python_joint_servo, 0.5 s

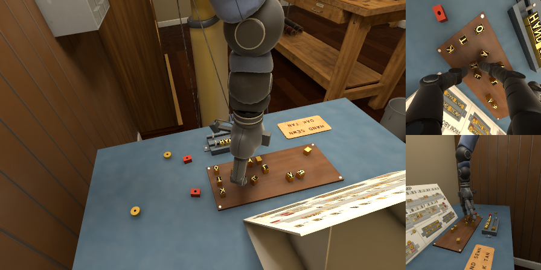R joints -2 106 -62 104 -25 2 10, 277 -829 60, 0 0 -100, 6 100 0, 73, tips 0 -22 176, 15 20 178, -15 125 156. Torso joints 884. Base. Camera 353 -1179 528, -34 65 -68, 92 38 -10
arm.servo_j([-0.033, 1.843, -1.085, 1.820, -0.432, 0.042, 0.179])
arm.gripper.move(0.073)
arm.move_thumb(0.000, -0.022, 0.176)
arm.move_index(0.015, 0.020, 0.178)
arm.move_middle(-0.015, 0.125, 0.156)
torso.move(0.884)
base.move(0.000, 0.000, 0.000)

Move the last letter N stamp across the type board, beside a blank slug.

arm.servo_j([-0.037, 1.811, -1.078, 1.797, -0.441, 0.033, 0.179])
arm.gripper.move(0.072)
arm.move_middle(-0.015, 0.127, 0.155)
